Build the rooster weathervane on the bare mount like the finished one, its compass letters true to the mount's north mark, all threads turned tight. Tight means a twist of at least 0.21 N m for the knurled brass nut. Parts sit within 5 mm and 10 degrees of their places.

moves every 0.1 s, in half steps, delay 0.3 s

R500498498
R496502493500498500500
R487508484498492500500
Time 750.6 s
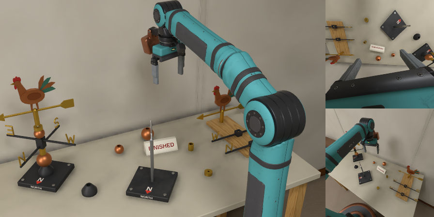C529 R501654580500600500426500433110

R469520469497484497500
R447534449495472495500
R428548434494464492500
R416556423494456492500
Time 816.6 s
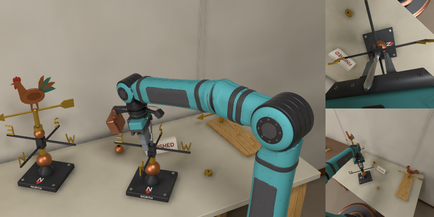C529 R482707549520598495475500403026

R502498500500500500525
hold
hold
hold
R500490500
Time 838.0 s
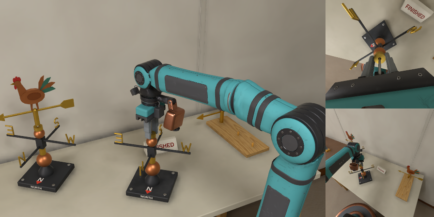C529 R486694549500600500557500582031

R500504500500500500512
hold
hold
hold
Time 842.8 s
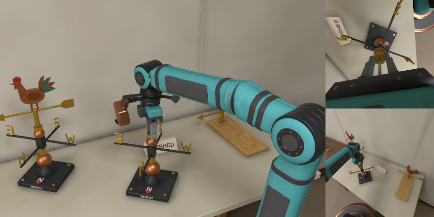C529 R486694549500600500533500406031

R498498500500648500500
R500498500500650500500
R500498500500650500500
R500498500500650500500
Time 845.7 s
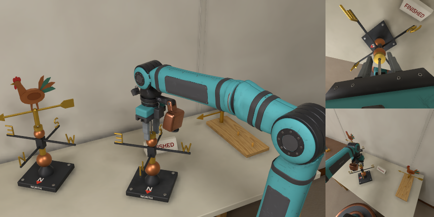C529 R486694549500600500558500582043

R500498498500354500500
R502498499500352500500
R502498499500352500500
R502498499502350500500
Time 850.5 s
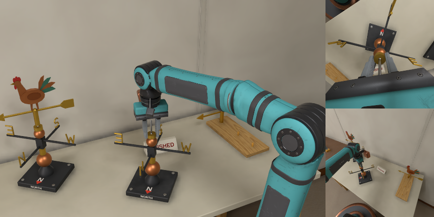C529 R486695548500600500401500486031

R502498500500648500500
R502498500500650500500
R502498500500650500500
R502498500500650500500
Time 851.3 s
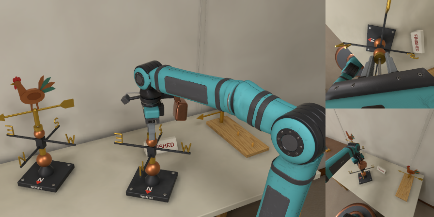C529 R486695549500600500486500599031

hold
hold
hold
hold
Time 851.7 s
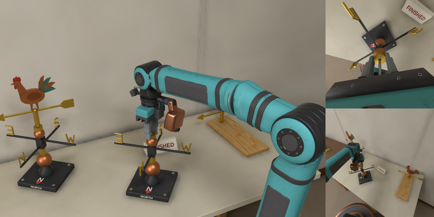C529 R486695549500600500556500583031

R502498499500500500512
hold
hold
hold
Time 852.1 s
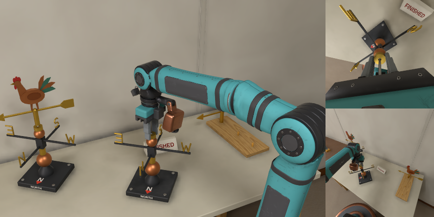C529 R486695549500600500558500581031

R500498498500476500500
R500498498500430500500
R500498498500388500500
R500498500500364500500
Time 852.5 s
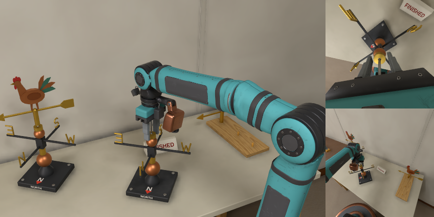C529 R486695549500600500558500581043

R500498500500356500500
R500498498500352500500
R502498499502352500500
R502498499502352500500
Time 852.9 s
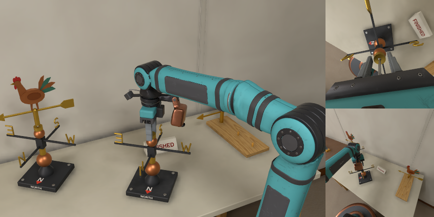C529 R486695549500600500513500599043

R502498499502352500500
R500498498500350500500
R500498498500350500500
R500498498500352500500
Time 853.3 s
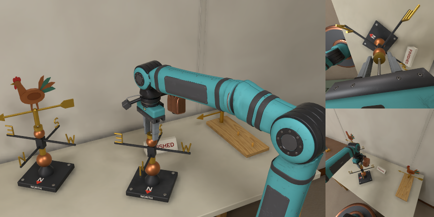C529 R486695549500600500436500577043

R502498499500352500500
R502498499500352502500
R502498499500352502500
R502498499500352502500
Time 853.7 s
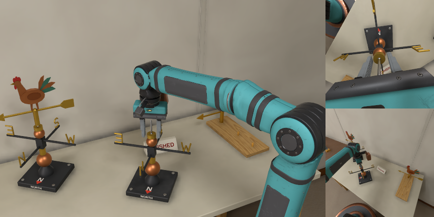C529 R486695549500600500401500514043

R500498498500352500500
R500498498500350500500
R500498498500350500500
R502496499500350502500
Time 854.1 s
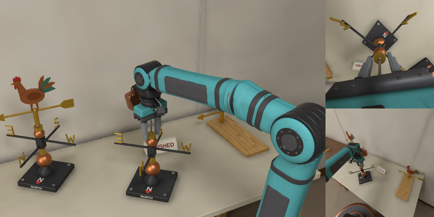C529 R486695549500600500430500429043

R502496499500352502500
R502498500500352502500
R500498500500352500500
R500498500500352500500
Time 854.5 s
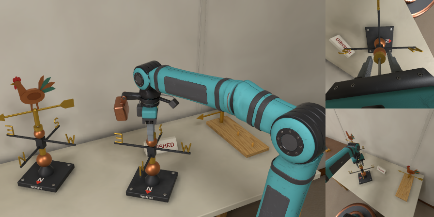C529 R486695549500600500506500400043

R500498498500352500500
R502498499500352500500
R502498499500350500500
R502498499500350500500
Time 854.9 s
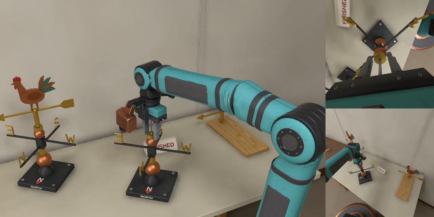C529 R486695549500600500578500437043

R500498498500376500500
R500498498500420498500
R500498498500488498460
R500498498500558500460
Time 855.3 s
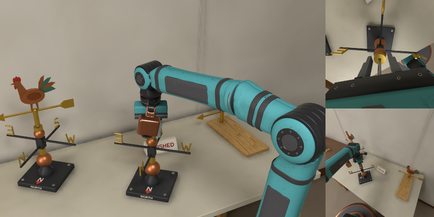C529 R486695549500600500599500516043

R500498498500608500469
R500498498500636500500
R500498498500646500500
R500498498500648500500
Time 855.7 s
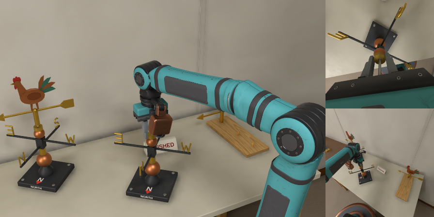C529 R486695549500600500591500542031

R500498498500648500500
R500498498500648500500
R500498498500650500500
R500498498500650500500
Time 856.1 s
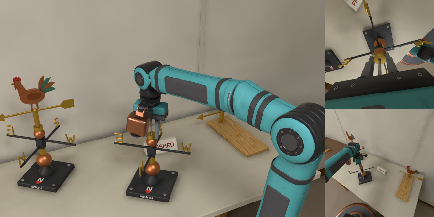C529 R486695549500600500592500461031

R500498500500650500500
R500498500500650500500
R500498500500650500500
R500498500500648500500
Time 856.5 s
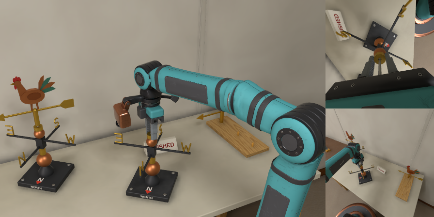C529 R486695549500600500534500406031

R500498500502648500500
R500498500502648500500
R500498500502650500500
R500498500500650500500
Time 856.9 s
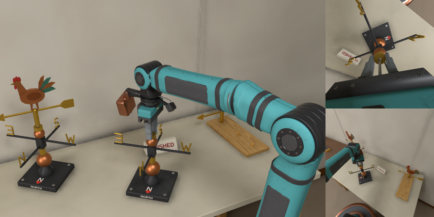C529 R486695549500600499453499412031

R500498500500650498500
R500498500500650498500
R500498500500648498500
R500498500500648498500
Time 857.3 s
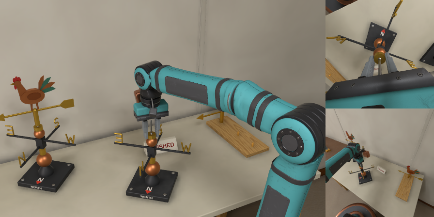C529 R486695549500600500403499476031

R500498500500648498500
R500498500500650498500
R500498500500650498500
R500498500500650500500
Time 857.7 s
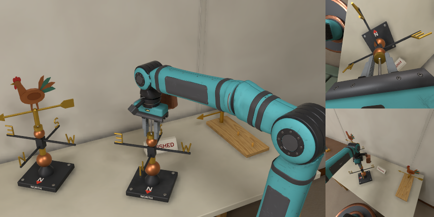C529 R486695549500600500412500547031

R500498500500650500500
R500498500500648500500
R500498500500624500500
R500498500500580500500
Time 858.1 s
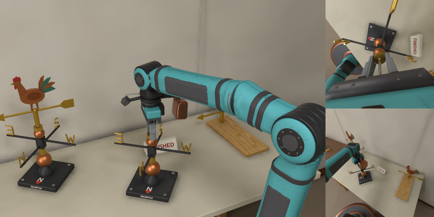C529 R486695549500600500486500599031

hold
hold
hold
hold
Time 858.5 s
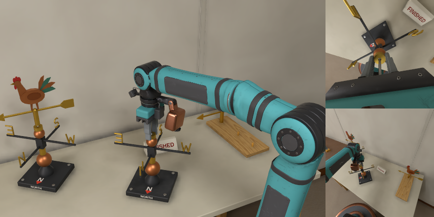C529 R486695549501600500554500584031

R500498500500500500512
hold
hold
hold
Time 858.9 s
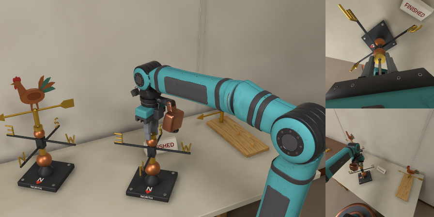C529 R486695549501600500558500581031

R503498497500492502500
R502498499500454502500
R502498499500408500500
R500498498500374500500
